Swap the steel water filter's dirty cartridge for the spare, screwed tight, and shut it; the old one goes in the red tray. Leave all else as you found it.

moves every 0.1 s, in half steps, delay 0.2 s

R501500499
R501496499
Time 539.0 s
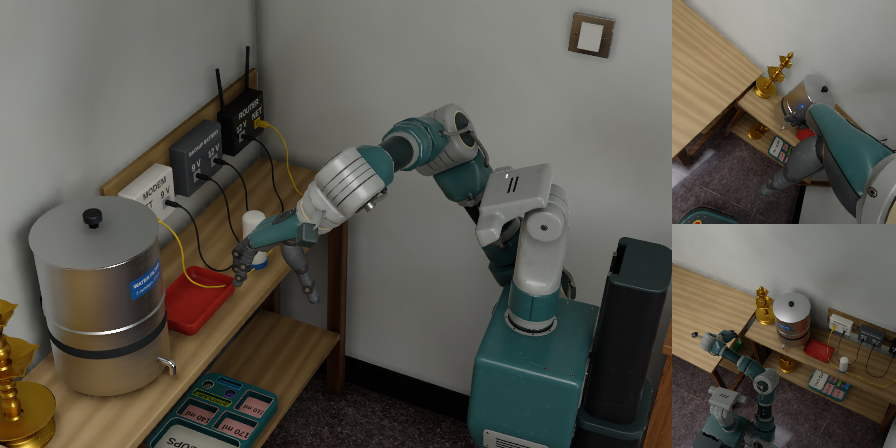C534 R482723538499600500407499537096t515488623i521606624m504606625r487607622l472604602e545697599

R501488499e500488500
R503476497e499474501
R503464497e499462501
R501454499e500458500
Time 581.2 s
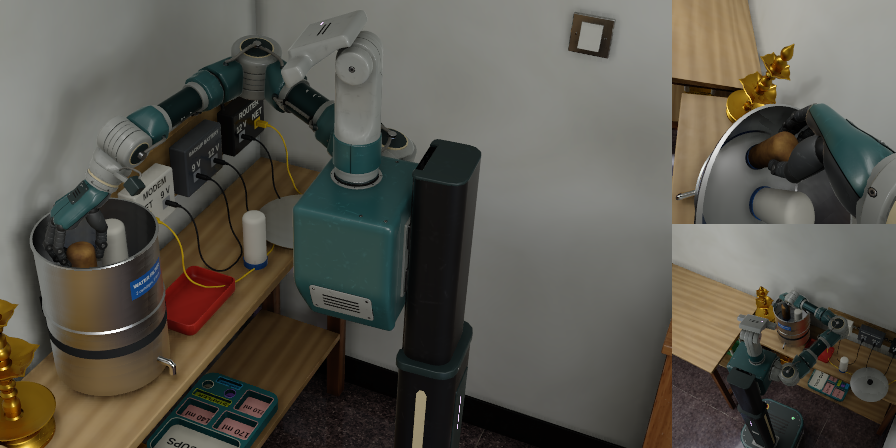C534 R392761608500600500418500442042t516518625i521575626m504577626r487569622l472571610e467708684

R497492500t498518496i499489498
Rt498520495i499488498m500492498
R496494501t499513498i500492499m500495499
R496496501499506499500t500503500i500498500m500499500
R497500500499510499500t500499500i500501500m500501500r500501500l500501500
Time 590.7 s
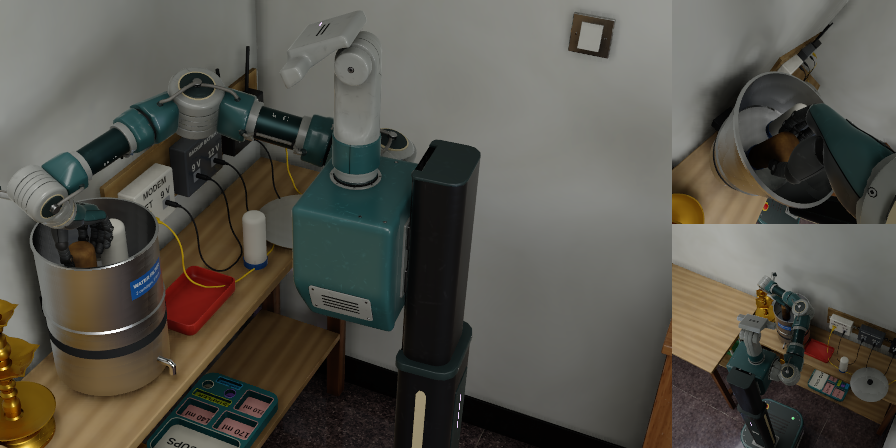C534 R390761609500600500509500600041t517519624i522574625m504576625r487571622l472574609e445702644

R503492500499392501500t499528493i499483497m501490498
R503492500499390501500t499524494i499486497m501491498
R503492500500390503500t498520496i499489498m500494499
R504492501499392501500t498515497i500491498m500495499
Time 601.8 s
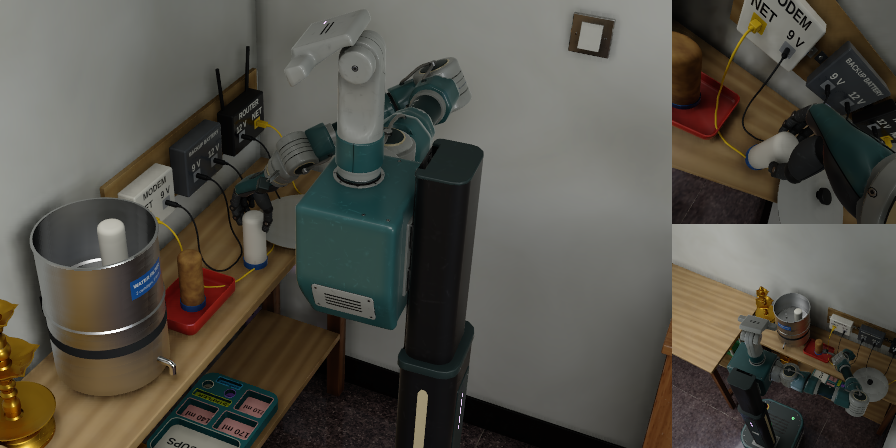C534 R460804698499600500413499549044t515516624i521575626m504576625r487573622l472574609e557724702

R500464497t502534490i499479495m500487497r500498500l500499500
R497436494t502532491m500486497r500496500l500497500
R493410487500498500500t502530491i499480495
R485396478500494500500t502526493i499483496m501488497
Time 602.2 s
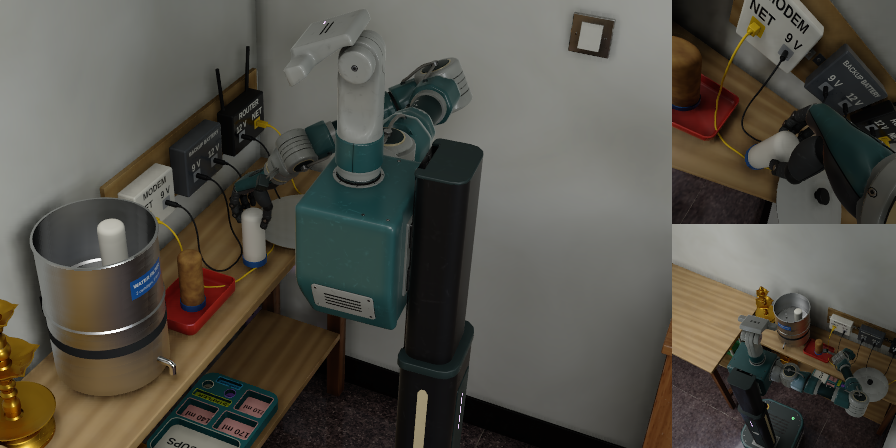C534 R459799698500600500413500549041t515519624i521575625m504576625r487570622l472572609e559724701

R481394474500490500500t502521495i499486497m501491498
R477394470500488500500t501518497i500488498m501492498
R474396464500486500500t501515497i500490498m501493498
R471398458500486500500t500514497
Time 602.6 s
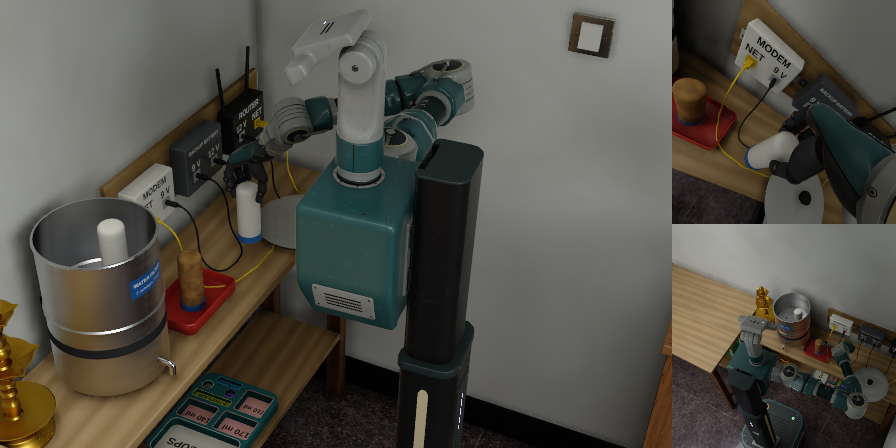C534 R456779694499600500410499545042t515518624i521574625m504576626r487567622l472570609e559724701

R467402454500484500500t500513498i499491499
R463406447500482500500t501516497i499490498
R459412443500478500500t501521496i499488498m500492498
R453418437500476500500t502522495e432458513
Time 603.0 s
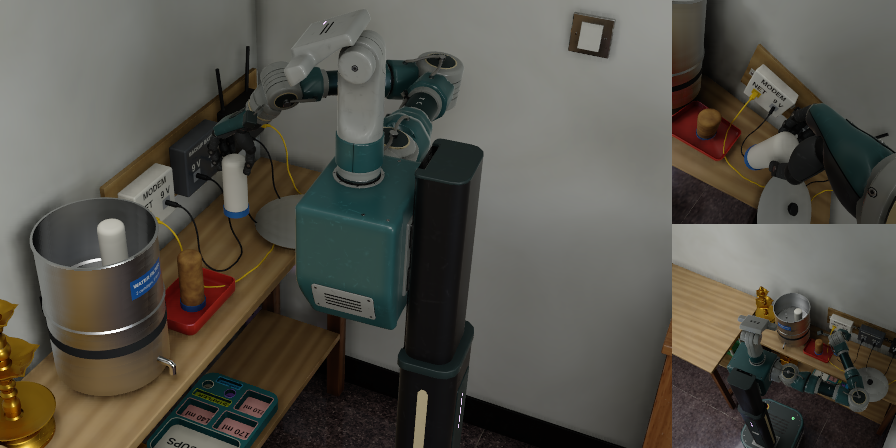C534 R450758686499600500406499534043t515517624i522574626m504575626r487567622l472570609e549720705

R452422433500476500500t502523495i499487497m500491498r500499500l501499500e426450510
R450422431500476500500
R450428428500474500500
R448428428499474501500t502521496
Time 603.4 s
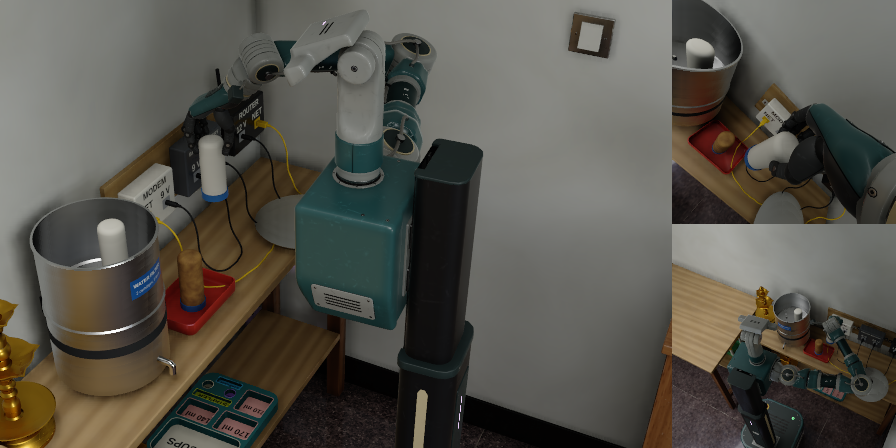C534 R441743675500600500402500520042t515518624i521574626m504575626r487567622l472570609e537713707

R448430428499474501500
R446436424499472501500e423452483
R442446420500470500500e420454477
R441456415500468500500t501520496i500488498e416462473
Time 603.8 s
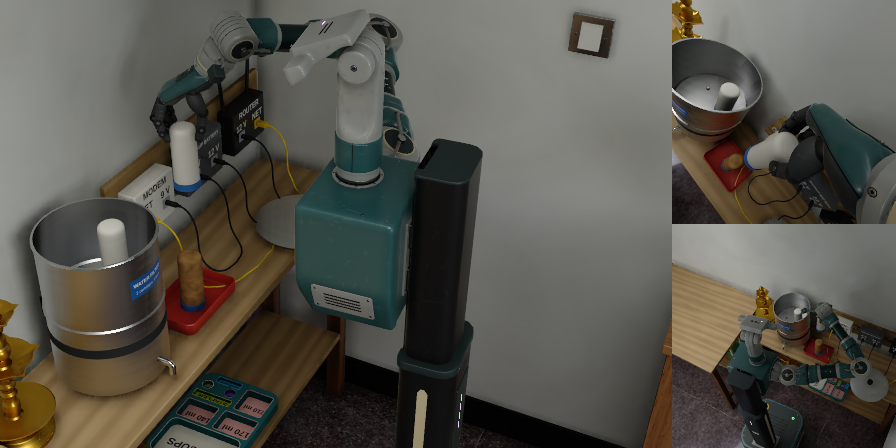C534 R429727658500600500400500499042t515517624i521574625m503575626r487566622l473569609e516701705

R438468413499468501500e416472470
R437480411500468503500m501492498e414480466
R435490410500468503500i499489498e414484460
R434494408499466501500t501519497
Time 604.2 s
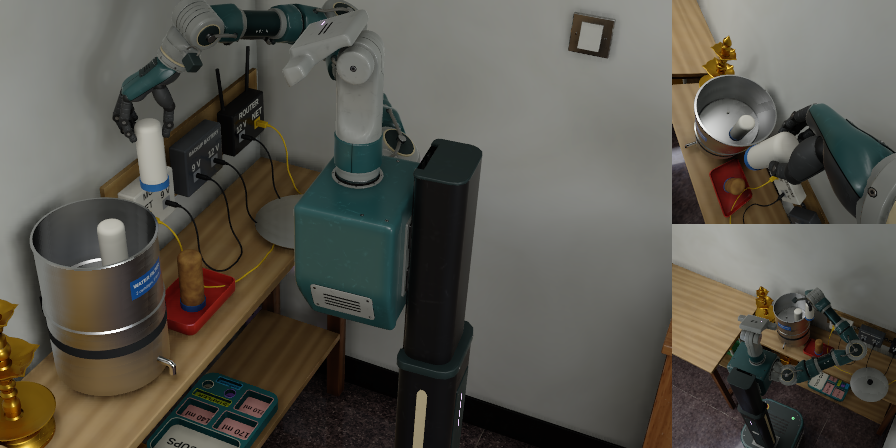C534 R416719641500600500403500476042t515517624i522574626m504575626r487566622l473569609e497693698

R435498410500466500500
R438508413500468500500
R441522415499470501500t501518497
R452542427499474501500t500517497i499490498
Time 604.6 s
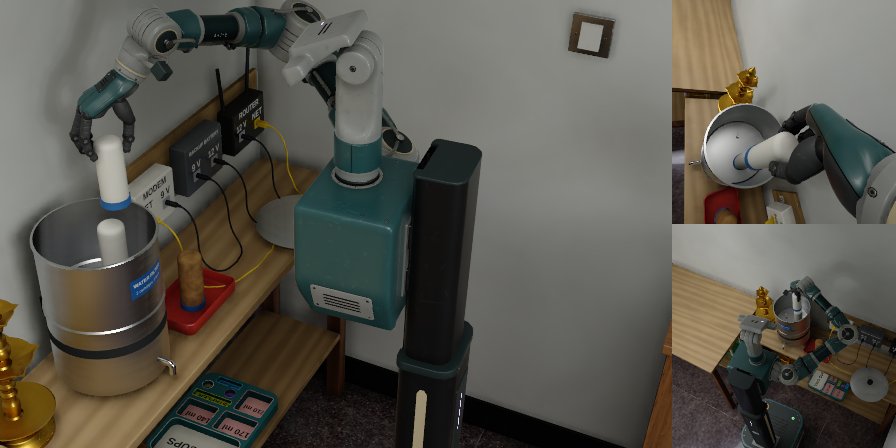C534 R402718622500600500412500453042t515517624i522574626m504575626r487566622l473569609e478692688

R466564447499480501500m500493498e455530474
R479580467500488503500t500516497
R493588484t501516497
R502590493
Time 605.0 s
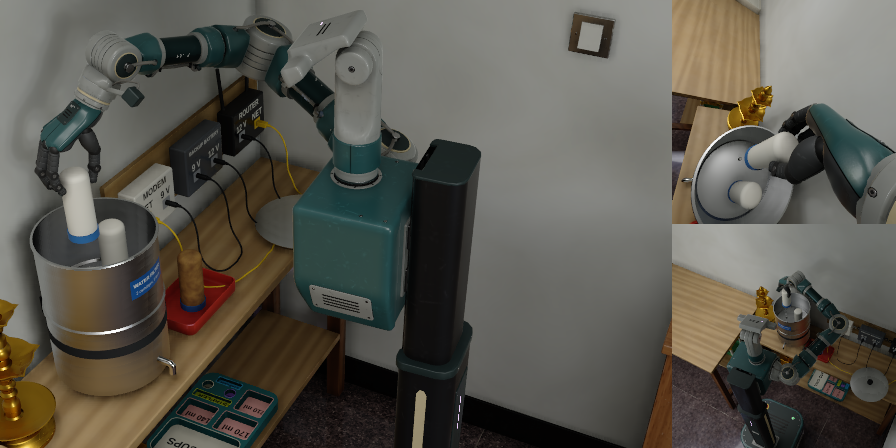C534 R392729609500600499421500439042t515517624i521574626m504575626r487566622l473569609e468698682

R503588497500500500500
R501578496
R500560497t501517497
R501536499
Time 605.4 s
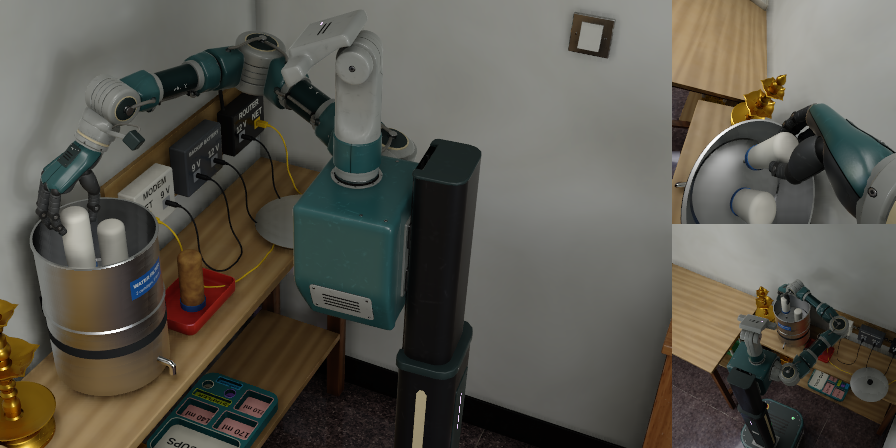C534 R392748608500600499422499437042t515517624i521574626m504575626r487566622l473569609e467707683

hold
R503500497
hold
hold
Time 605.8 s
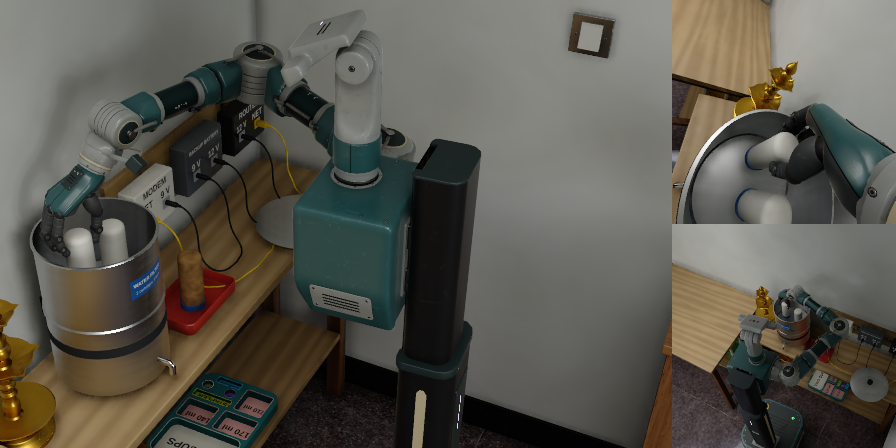C534 R391754608500600500422499438042t515517624i521574626m504575626r487566622l473569609e467709684

R501512496
R503526494
R504528496e499510501
R503520497e500502500
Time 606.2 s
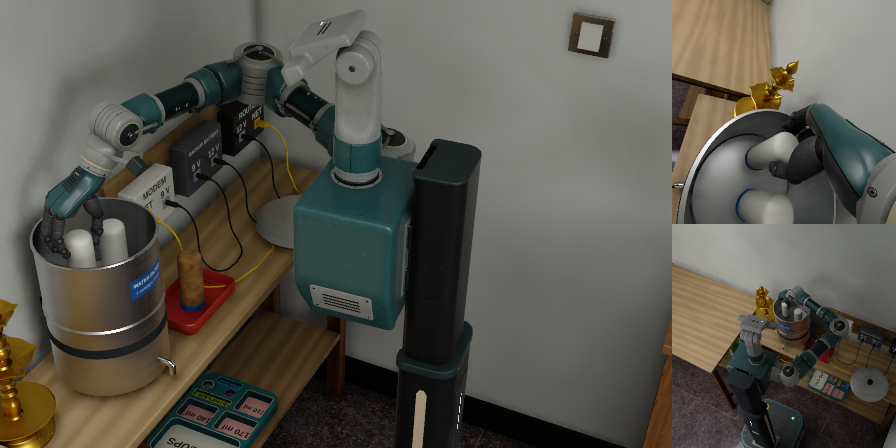C534 R392756608500600500422499438042t515517624i521574626m504575626r487566622l473569609e467710684

R503514497
R501512496
R500506497
hold
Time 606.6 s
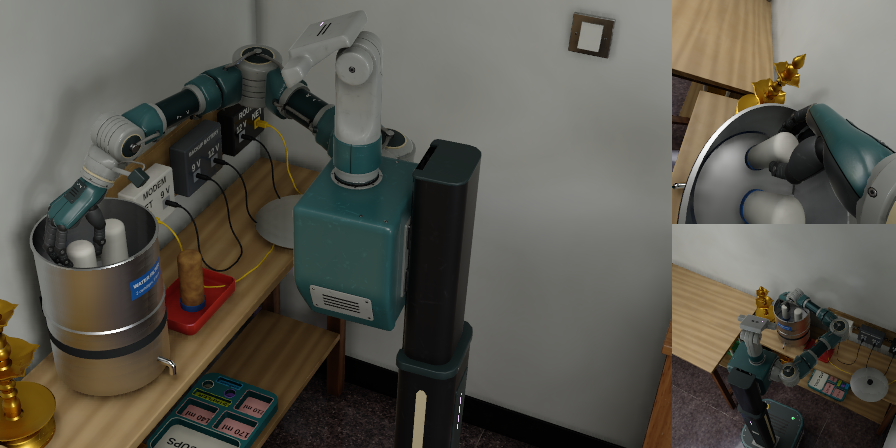C534 R392761608500600499422499437042t515517624i521574626m504575625r487566622l473569609e467711684

Rt501519497
Ri500489498
R500502500500502500500
R500502497500516500500
R500504497500536500500
R499504496501562499500e489486486
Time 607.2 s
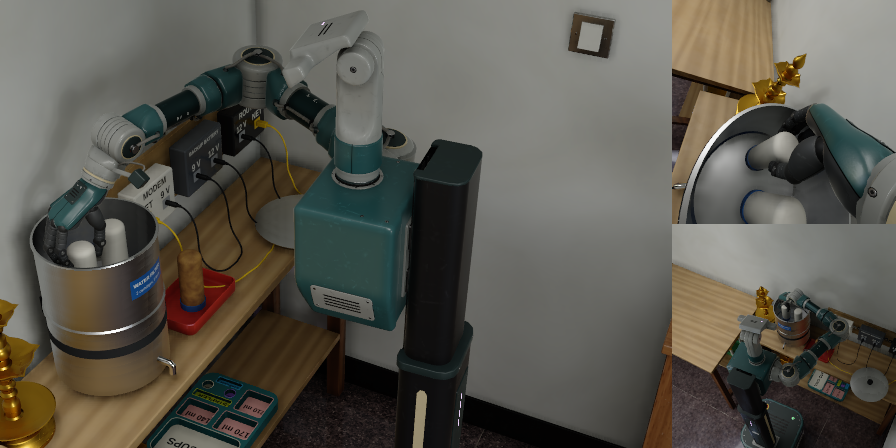C534 R392761608500600499421499439042t515517624i522573626m504574625r487566622l473569609e467711684

R499504496501582499500
R496504496501594499500
R496504496501602499500t501518497i499491498
R496504496503608500500
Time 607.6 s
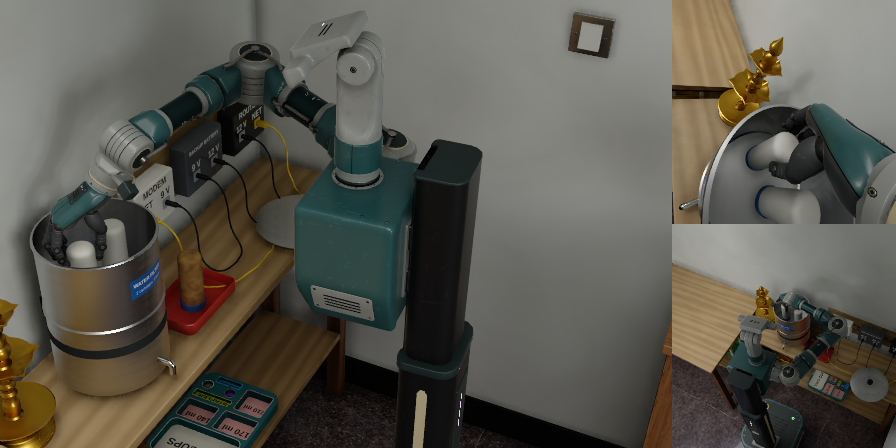C534 R391761608500600499402500481042t514517625i522573626m504574625r487566622l473569609e463706679

R496504499503608500500
R496502499503608500500t504518497
R497504500501608499500
R497504500501608499500t505520497e459498412
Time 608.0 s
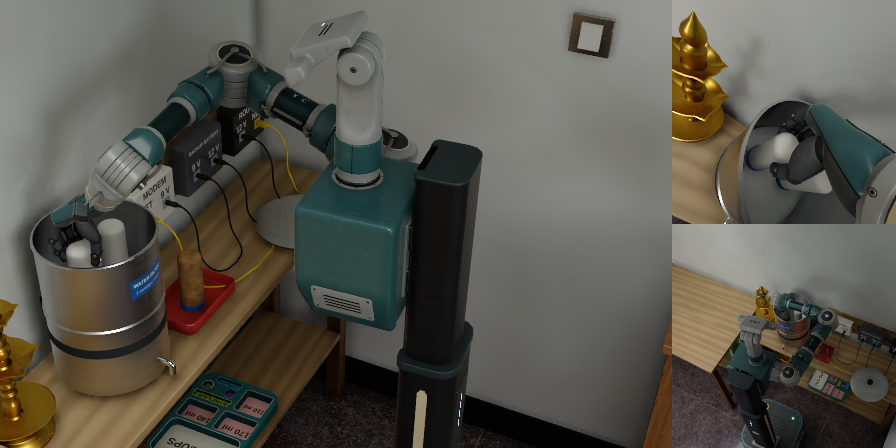C534 R390761608500600500416500554042t513516624i522572625m504574625r487566622l473569609e453703664

R497504500501608499500t506522496i499491498e466486407
R497500500503608500500e470508417
R499498501503608500500
R500496503501608499500e483502425
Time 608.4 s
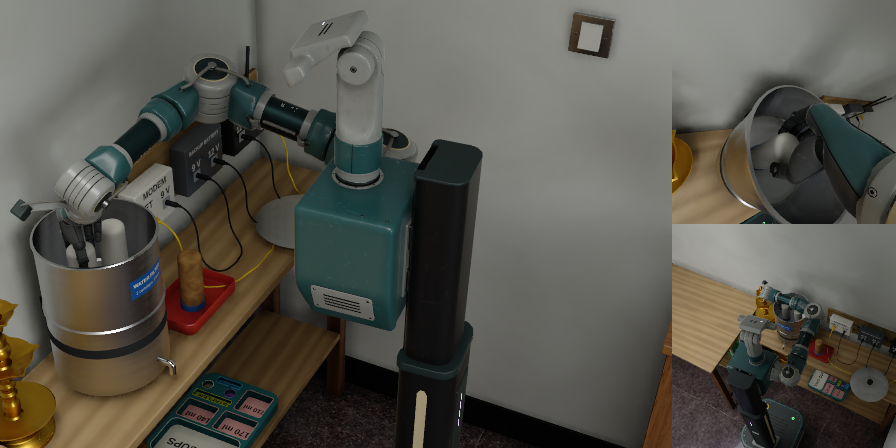C534 R390761609500600500477500597042t512516624i521572625m503574625r487567622l473569609e446702646

R501492501501606499500t507520496m501492498r500498499e490470415
R500490500501578501500e496474438
R499490499501536501500e499490470
Ri499487498m501490498r501498499e500496489
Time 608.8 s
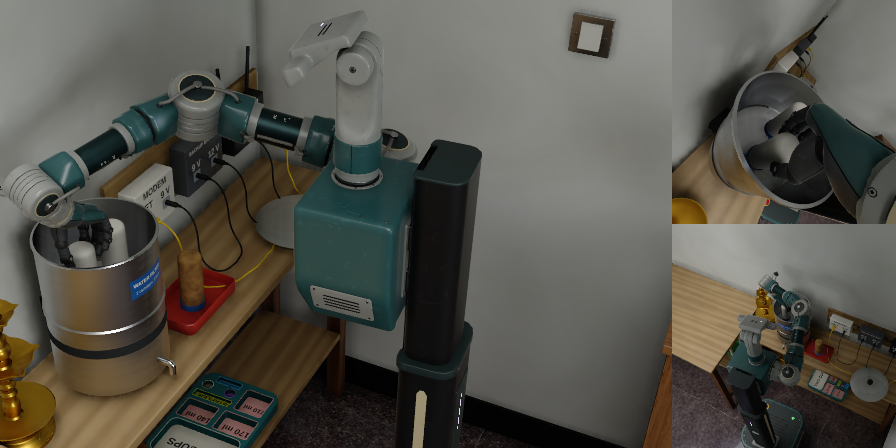C534 R390761609501600500542499591042t513517624i521574625m503575626r487567622l473569609e443701635

hold
Rt504517497i500488498m500491498
R499494499499498501500t502508499i500495499m500496499r500499500
R500498497499496501500t500499500i500500499m500501500r499500500
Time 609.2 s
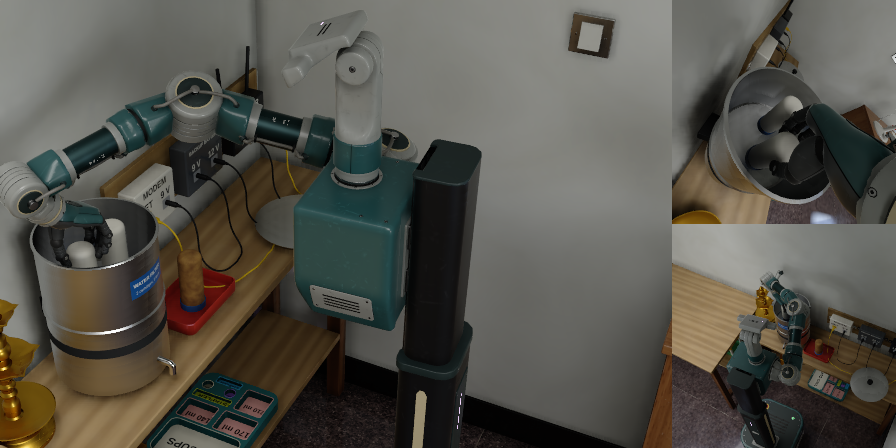C534 R390761609501600501555499583042t514518624i521574626m503576626r487567621l473569609e443700632

R500498497500492500500i500501500r500501500l500501500e500508506
R500498497500486500500t500498500i500501500m500502500r500502500l500502500e498508507
R503500497500456500500t500498500i500502500m500502500r500503500l500503500e501510530
R501498496499420501500t500496500i500503500m500504500r500504500l500505500e505516557
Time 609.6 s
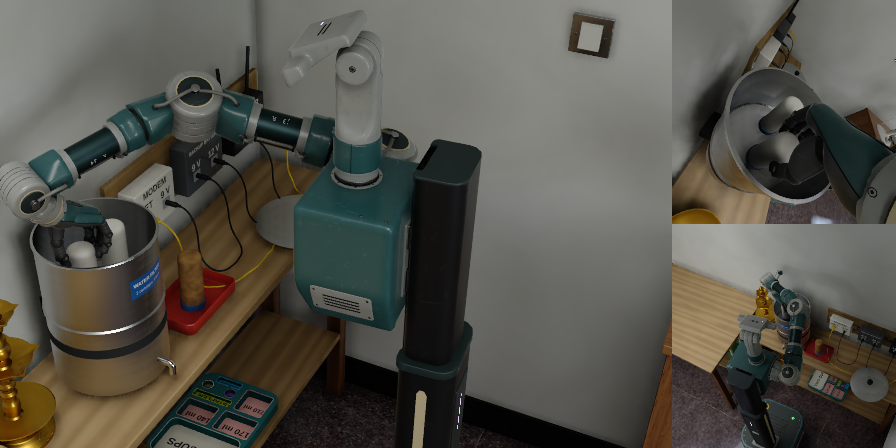C534 R390761609501600500550499586046t514516624i521577626m503578626r487568622l473570609e443701633

R501498496499398501500t500495500i500505500m501504499r500511500l500511500e511512572
R501498496499392501500t501497500i500503500m501502499r501512500l500512500
R504498496500392503500l500508500e530466568
R504498496500392500500m500499500
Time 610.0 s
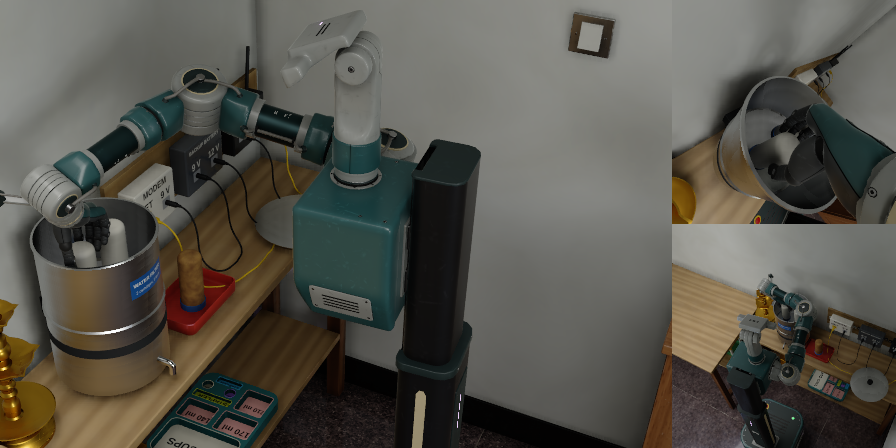C534 R390761609500600500487500599055t514512624i521581626m504582626r487578622l473580610e446701646

R504498496500392500500r500501500e538494586
R503498497499392501500
R504500499499392501500
R506500497500392500500t500501500
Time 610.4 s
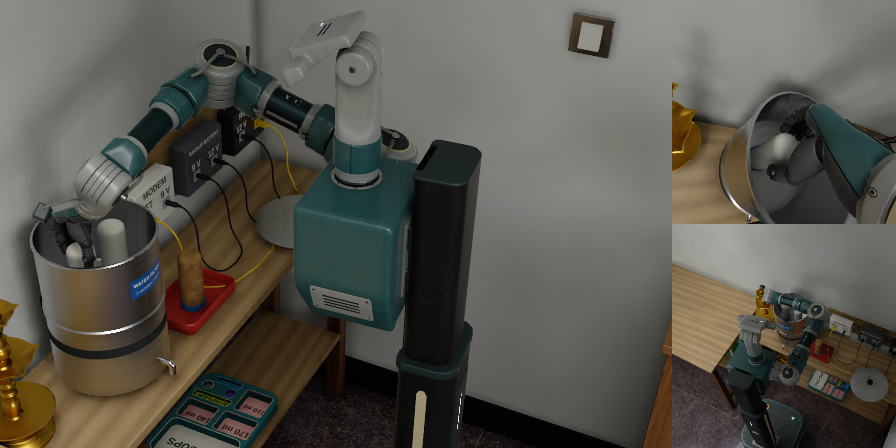C534 R390760608500600500420500560055t515512624i521581626m504581626r488582622l473583610e454698663

R506500497500396500500
R504500499497400500500
R503500500497404500500
R500500500499412501500
